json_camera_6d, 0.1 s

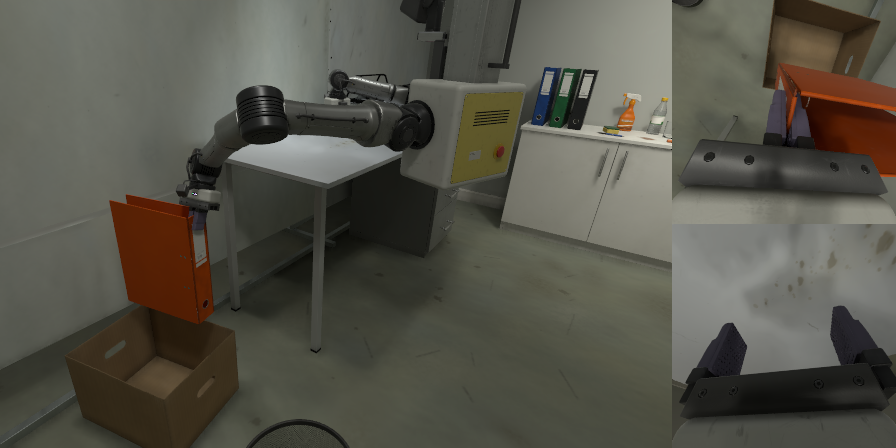R 1 -407 1611, -5 91 40, 81 -20 55, 94. L -387 4 1092, -18 98 6, -93 -19 31, 2. Camera 1120, 5 -91 -40
{"right": {"position": [0.001, -0.407, 1.611], "rotation": [-0.583, -0.353, 0.732, 0.812, -0.202, 0.548], "gripper": 0.094}, "left": {"position": [-0.387, 0.004, 1.092], "rotation": [-0.319, 0.003, -0.948, -0.931, -0.190, 0.313], "gripper": 0.002}}

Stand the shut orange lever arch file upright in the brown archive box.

{"right": {"position": [0.001, -0.407, 1.611], "rotation": [-0.582, -0.353, 0.733, 0.812, -0.202, 0.547], "gripper": 0.094}, "left": {"position": [-0.392, 0.053, 1.111], "rotation": [-0.315, -0.001, -0.949, -0.930, -0.200, 0.308], "gripper": 0.000}}
